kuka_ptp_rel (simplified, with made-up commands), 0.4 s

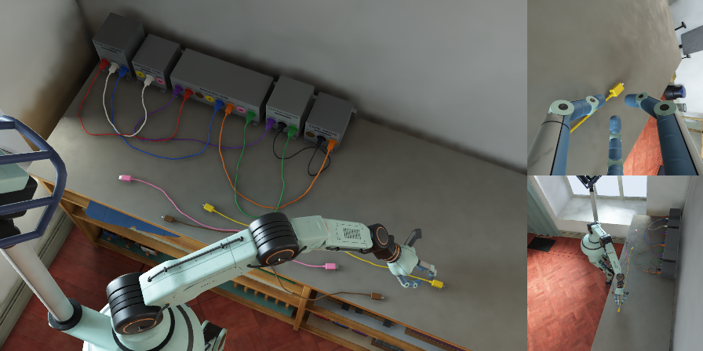R joints 50 62 65 108 -22 -19, 396 -684 872, 6 -74 -67, -84 -40 37, 33, tips 0 -24 146, 21 12 146, -21 12 146. Torso joints 286. Base. Camera -206 -403 2512, 41 15 -90, 36 -93 0

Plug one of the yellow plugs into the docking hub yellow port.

PTP_REL {A1 -0.07, A2 0.70, A3 -0.92, A4 0.47, A5 -0.43, A6 -0.31}
GRIP(32.8)
